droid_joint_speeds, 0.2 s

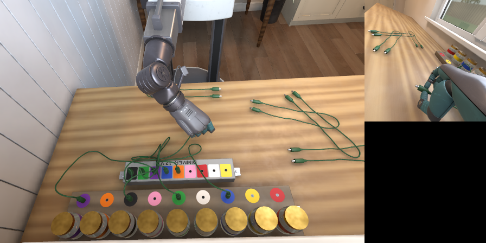R joints 0 79 84 40 -70 -62, 617 133 29, -18 15 -97, 57 82 1, 0, tips 18 36 104, 20 57 104, 7 32 70, -8 28 65, -17 31 57. Torso joints 609. Base. Camera 964 145 582, -55 -11 -83, -13 99 -5

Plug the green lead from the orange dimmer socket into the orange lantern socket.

[0.20, 0.21, 0.028, -0.07, 0.03, -0.58, 1.00, 0.002, 0.000, 0.000, 0.005, 0.001, 0.002, 0.000, 0.000, 0.000, 0.001, 0.005, -0.004, 0.002, 0.001, -0.005, 0.000, 0.000, 0.000, 0.00]
